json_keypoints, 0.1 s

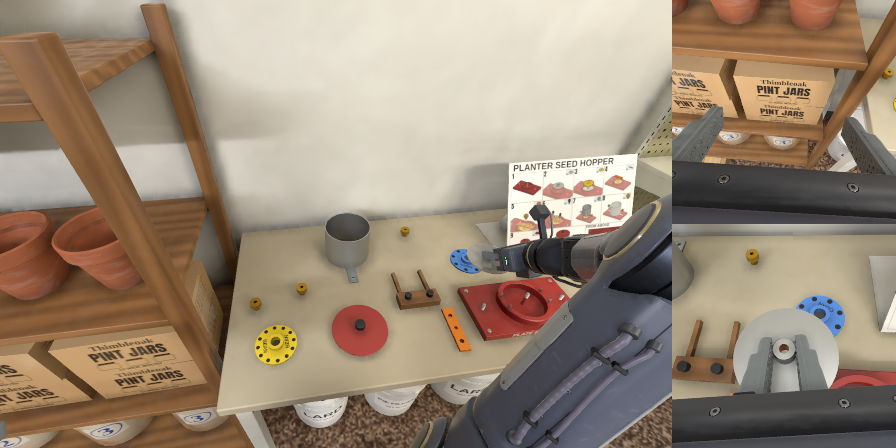R 363 -587 1031, 74 -10 -67, -14 -99 0, 20. L 329 341 1137, 80 -17 -57, -23 -97 -4, 110. Base. Camera 48 -36 1548, 70 -31 -64, -41 -91 0
{"right": {"points": [274.9, -574.2, 1110.8, 366.1, -566.9, 1030.7, 360.5, -606.3, 1030.6]}, "left": {"points": [232.2, 361.7, 1205.8, 313.5, 278.3, 1134.6, 344.0, 404.5, 1140.3]}, "base": [0.0, 0.0, 0.000]}

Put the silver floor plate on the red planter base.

{"right": {"points": [240.5, -607.9, 1095.0, 329.8, -617.1, 1014.8, 325.4, -636.7, 1014.7]}, "left": {"points": [232.4, 361.8, 1205.6, 313.7, 278.4, 1134.5, 344.2, 404.7, 1140.1]}, "base": [-0.2, 0.2, 0.000]}
